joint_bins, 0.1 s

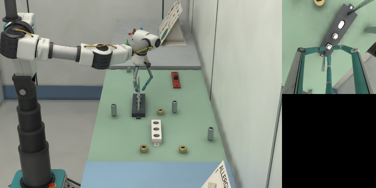R joints 78 -3 -82 50 -103 90 52, 580 149 86, -5 1 -100, -100 1 5, 30, tips 0 -19 199, 19 11 200, -20 12 200. Torso joints 402. Base. Camera 588 -2001 1109, 0 90 -44, 100 0 0

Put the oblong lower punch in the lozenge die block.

132 128 131 129 129 133 129 50 128 128 128 128 128 128 128 128 128 128 128 128 128
